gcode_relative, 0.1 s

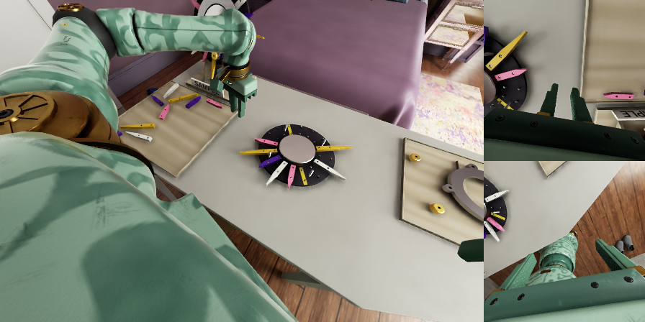R 383 -155 256, 0 0 -100, 0 -100 0, 110. L 475 384 78, 0 0 -100, -2 100 0, 24. Base. Head 48 57. Camera 193 52 454, 36 40 -84, 74 -67 0

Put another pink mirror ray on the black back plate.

T2 G91 G1 X-13.7 Y24.9 Z0.1 A0.1 B0.0 C3.2 S24.2
